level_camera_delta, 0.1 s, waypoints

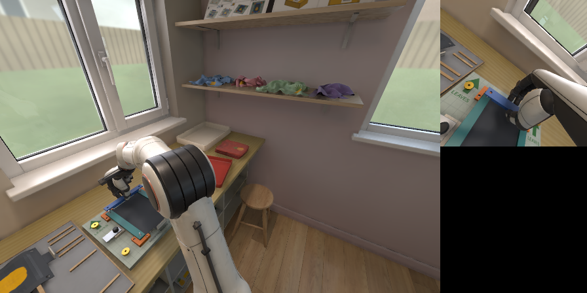R -442 579 570, 2 100 0, -87 2 50, 20, tips 21 47 175, 33 88 177, 9 88 177, -14 59 82, -31 59 74. Base. Camera 1452, 0 49 87, 100 0 0

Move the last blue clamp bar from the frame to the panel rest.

R498476489500501501486t501517495i499491497m500492497r500502497l500501498 B500500500
